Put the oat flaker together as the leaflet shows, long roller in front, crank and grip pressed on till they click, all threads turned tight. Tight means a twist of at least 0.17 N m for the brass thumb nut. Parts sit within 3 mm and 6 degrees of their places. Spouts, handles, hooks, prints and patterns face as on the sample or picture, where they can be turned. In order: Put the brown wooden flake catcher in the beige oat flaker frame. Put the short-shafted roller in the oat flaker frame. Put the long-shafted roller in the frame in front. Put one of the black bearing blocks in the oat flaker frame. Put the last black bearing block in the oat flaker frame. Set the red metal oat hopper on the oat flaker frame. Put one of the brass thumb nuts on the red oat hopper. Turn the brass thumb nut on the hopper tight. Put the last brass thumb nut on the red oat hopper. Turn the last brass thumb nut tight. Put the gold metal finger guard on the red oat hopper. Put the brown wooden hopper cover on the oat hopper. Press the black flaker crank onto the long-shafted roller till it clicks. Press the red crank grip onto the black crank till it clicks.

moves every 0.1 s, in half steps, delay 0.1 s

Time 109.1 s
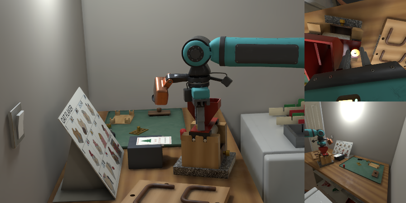C515 R529619613501600500525500403027

R502498501500350500500
R503498499500350500500
R503498499498350499500
R502498501498350499500
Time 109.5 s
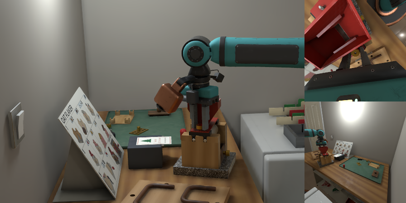C515 R529619613501600501588500453027

R502498501498350499500
R502498501500350500500
R502498501500350500500
R503498499500350500500
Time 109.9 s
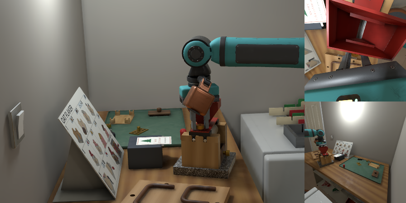C515 R529619613500600501594500534027

R500498500500356500500
R501498498500396500500
R500498500500440500500
R503498499
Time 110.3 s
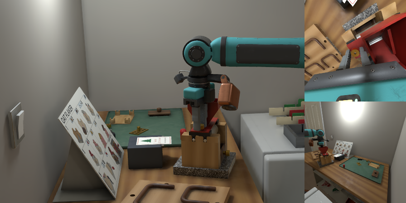C515 R528619613499600500549500587027

hold
hold
hold
hold
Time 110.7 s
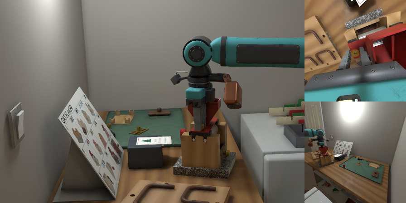C515 R529619613500600500543500590027

hold
R502498501500500500489
hold
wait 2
R502498501500508500492
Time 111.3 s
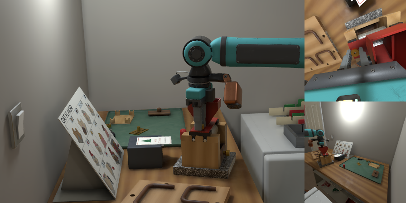C515 R529619613500600500543500590023

R502498501500546500500
R502498501500592500500
R502498501500626500500
R502498501500642500500
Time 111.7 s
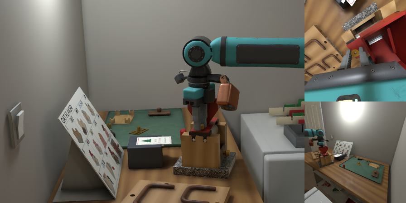C515 R529619613500600501574500567023

R502498501500648500500
R502498501500650500500
R502498501500650500500
R503498499500650500500
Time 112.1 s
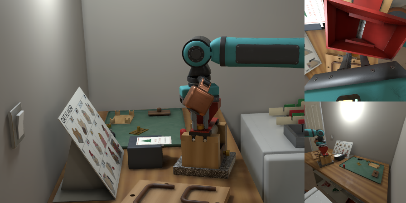C515 R529619613500600500600500491023

R503498499500650500500
R503498499500650500500
R503498499500650500500
R503498499500650500500
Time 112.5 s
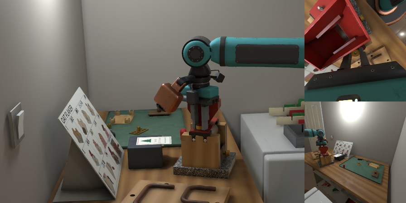C515 R529619613501600500561500421023

R500498500500650500500
R500498500500650500500
R500498500500650500500
R500498500500650500500
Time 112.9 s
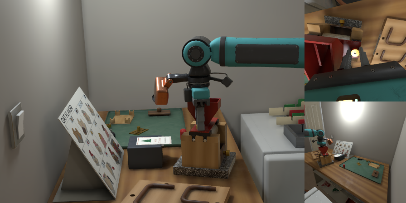C515 R529619613501600499482500402023

R500498500500650500500
R500498500500642500500
R500498500500604500500
R500496500500560500510
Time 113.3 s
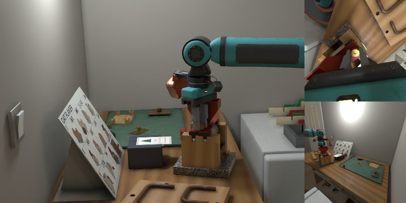C515 R529619613500600499419500442023

R500496500500524500504
R503498499500506500500
R504498500500486500500
R504498500500470500500
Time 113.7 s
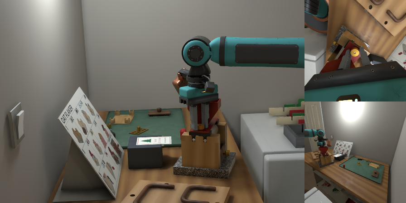C515 R528619613500600499414500449027

R503498499500458500500
R502498501500454500500
R503498499500452500500
R502498501499448502500
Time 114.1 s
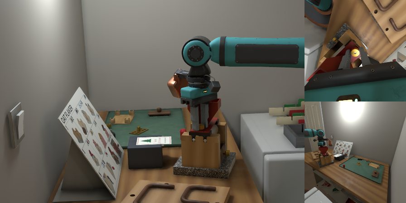C515 R529619613501600499428500430027

R503498499499422502500
R503498499499392502500
R503498499500368500500
R502498501500356500500
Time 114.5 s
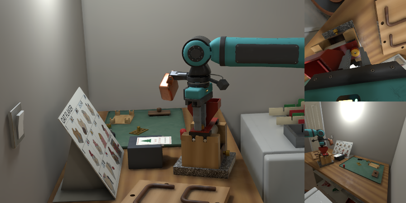C515 R529619612501600499472499404027

R502498501500352500500
R502498501500350500500
R503498499500350500500
R503498499500350500500
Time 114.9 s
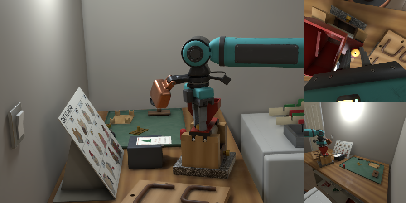C515 R529619613501600500552500414027

R502498501500350500500
R502498501498350499500
R502498501498350499500
R502498501498350499500
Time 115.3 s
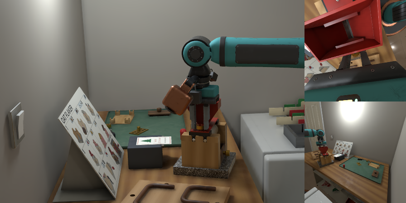C515 R529619613501600501598499481027

R502498501500350500500
R502498501500350500500
R503498499500350500500
R501498498500354500500
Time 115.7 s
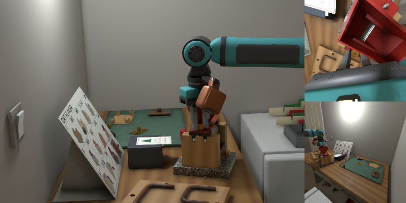C515 R529619613500600501580500560027

R501498498500392500500
R500498500500436500500
R502498501
hold
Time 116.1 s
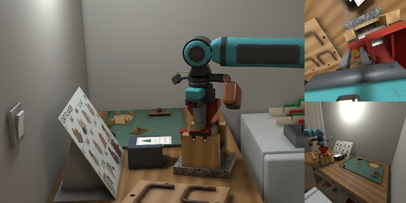C515 R528619613499600501544500590027

hold
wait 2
R503498499500500500489
hold
hold
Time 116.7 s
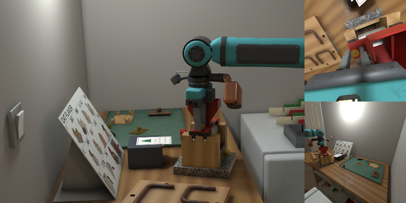C515 R528619613500600501543500590023

hold
R502498501500522500493
R502498501500566500500
R502498501500608500500
R502498501500634500500
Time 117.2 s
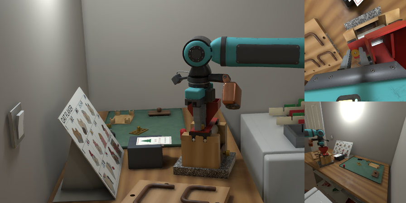C515 R528619613500600501559500580022

R503498499500644500500
R503498499500492500500
R503498499
hold
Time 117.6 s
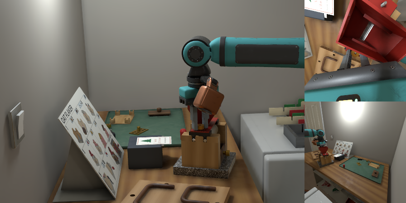C515 R529619613501600501592499539023

hold
hold
R502498501500492500490
hold
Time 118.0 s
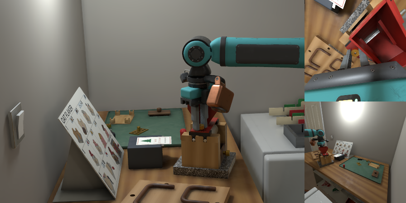C515 R529619613500600501577500563022

hold
R502498501500504500500
R502498501500512500500
R502498501500514500500
